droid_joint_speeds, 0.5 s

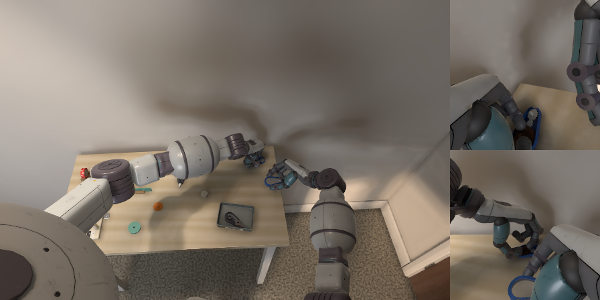R joints 37 32 -21 68 90 -66 -16, 712 -230 47, -29 66 -70, 92 39 0, 18, tips 24 29 153, 22 87 155, 8 46 85. L joints 66 8 -77 59 34 -49 42, 812 -131 5, -1 0 -100, -94 34 1, 3, tips 24 -41 133, 27 -76 135, 8 -54 93. Torso joints 557. Base. Camera 45 -230 1171, 56 17 -82, 27 -96 -1

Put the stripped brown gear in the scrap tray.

[0.00, 0.00, 0.00, 0.00, 0.00, 0.00, 0.00, 0.97, 0.000, 0.000, 0.000, 0.000, 0.000, 0.000, 0.000, 0.000, 0.000, 0.00, 0.00, 0.00, -0.01, 0.01, 0.01, -0.01, 1.00, 0.000, -0.008, 0.000, 0.000, 0.008, 0.000, 0.000, 0.000, 0.000, 0.000, 0.000, 0.000, 0.000]
